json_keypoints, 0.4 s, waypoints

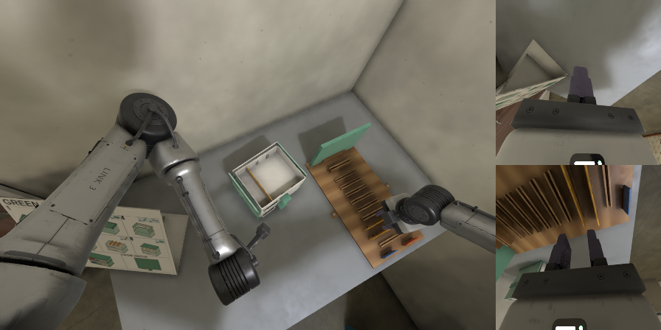R 467 -344 125, 0 0 -100, -83 -55 0, 30. L 223 70 199, 15 19 -97, -60 -77 -24, 0. Base. Head 17 66. Camera 217 18 815, 39 12 -91, 30 -95 0
{"right": {"points": [467.0, -344.1, 244.8, 487.9, -329.7, 124.9, 446.0, -357.4, 124.8]}, "left": {"points": [204.9, 47.3, 315.3, 217.3, 62.2, 196.4, 229.3, 77.5, 201.3]}, "base": [0.0, 0.0, 0.000], "head": [0.302, 1.149]}

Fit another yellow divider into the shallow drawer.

{"right": {"points": [467.2, -397.6, 205.5, 485.4, -380.3, 85.5, 448.8, -414.7, 85.6]}, "left": {"points": [204.7, 47.0, 315.2, 217.1, 62.0, 196.4, 229.0, 77.3, 201.3]}}
